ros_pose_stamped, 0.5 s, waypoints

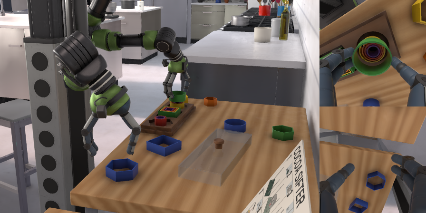R 290 -472 967, 0 1 -100, -96 -26 0, 68, tips 0 -43 145, 12 42 147, -12 42 147. L 254 276 905, 0 0 -100, 53 85 0, 64, tips 0 40 145, 12 -41 146, -12 -40 146. Base. Camera 653 -1268 1336, -28 91 -29, 96 30 0
right_pose: {position: {x: 0.2900, y: -0.4723, z: 0.9670}, orientation: {x: -0.795, y: 0.607, z: 0.003, w: 0.002}}
right_gripper: {position: 0.0684}
right_thumb: {thumb_x: 0.0000, thumb_y: -0.0433, thumb_z: 0.1454}
right_index: {index_x: 0.0115, index_y: 0.0421, index_z: 0.1465}
right_middle: {middle_x: -0.0115, middle_y: 0.0422, middle_z: 0.1465}
left_pose: {position: {x: 0.2537, y: 0.2755, z: 0.9053}, orientation: {x: -0.277, y: -0.961, z: 0.000, w: 0.000}}
left_gripper: {position: 0.0635}
left_thumb: {thumb_x: 0.0000, thumb_y: 0.0403, thumb_z: 0.1450}
left_index: {index_x: 0.0115, index_y: -0.0405, index_z: 0.1465}
left_middle: {middle_x: -0.0115, middle_y: -0.0401, middle_z: 0.1464}
base: {forward: 0.0000, left: 0.0000, turn_left: 0.000}

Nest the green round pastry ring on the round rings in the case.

right_pose: {position: {x: 0.2902, y: -0.4729, z: 0.9667}, orientation: {x: -0.795, y: 0.607, z: 0.003, w: 0.002}}
right_gripper: {position: 0.0689}
right_thumb: {thumb_x: 0.0000, thumb_y: -0.0436, thumb_z: 0.1454}
right_index: {index_x: 0.0115, index_y: 0.0429, index_z: 0.1465}
right_middle: {middle_x: -0.0115, middle_y: 0.0425, middle_z: 0.1466}
left_pose: {position: {x: 0.2537, y: 0.2755, z: 0.8713}, orientation: {x: -0.277, y: -0.961, z: -0.001, w: -0.001}}
left_gripper: {position: 0.0483}
left_thumb: {thumb_x: 0.0000, thumb_y: 0.0308, thumb_z: 0.1440}
left_index: {index_x: 0.0115, index_y: -0.0318, index_z: 0.1456}
left_middle: {middle_x: -0.0115, middle_y: -0.0323, middle_z: 0.1455}
base: {forward: 0.0001, left: -0.0001, turn_left: 0.000}
